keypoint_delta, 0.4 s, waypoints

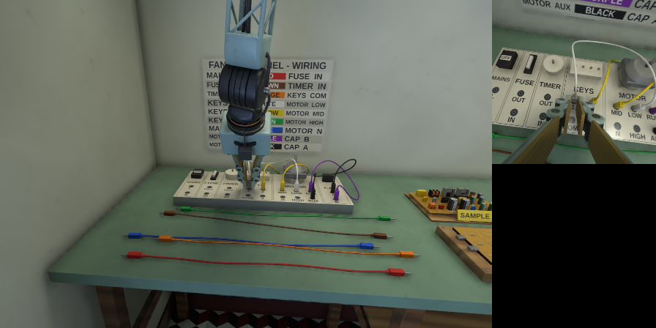R 11 342 739, 4 86 50, 100 0 -8, 11. Base. Camera 416, 0 36 93, 100 -1 0

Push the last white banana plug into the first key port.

R500517503511500498489500499 B500500500
